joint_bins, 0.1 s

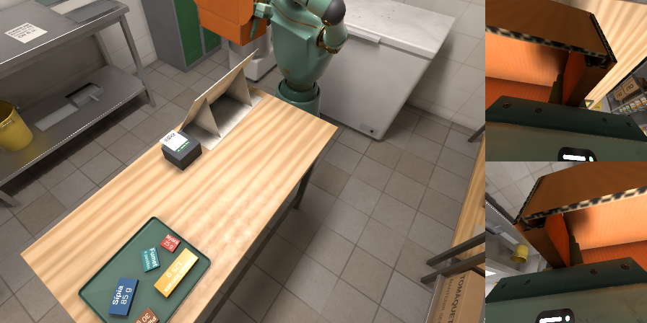R joints 152 29 -100 84 148 -114 84, 576 -146 324, 37 1 -93, -13 99 -4, 13. L joints 155 21 -98 87 152 -121 112, 541 103 329, 38 10 -92, -14 99 5, 13. Torso joints 165. Base. Camera 1237 928 911, -36 -46 -81, -78 62 0

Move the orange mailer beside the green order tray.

128 128 128 128 128 128 128 19 128 128 128 128 128 128 128 21 128 128 127 128
